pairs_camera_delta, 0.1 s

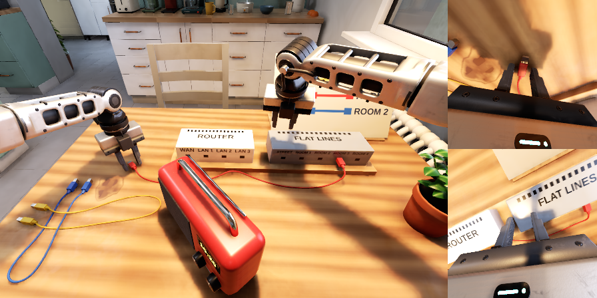R 165 -72 579, 12 49 86, 97 14 -21, 34. L -283 44 639, 5 79 60, 75 -43 51, 32. Base. Camera 1224, 0 -76 -65

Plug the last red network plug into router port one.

R: position x=+0 y=+0 z=+0 | L: position x=+0 y=+4 z=+3 rotation rx=-0.2 ry=+0.2 rz=-0.5 | base forward=+0 left=+0 turn_left=+0.0
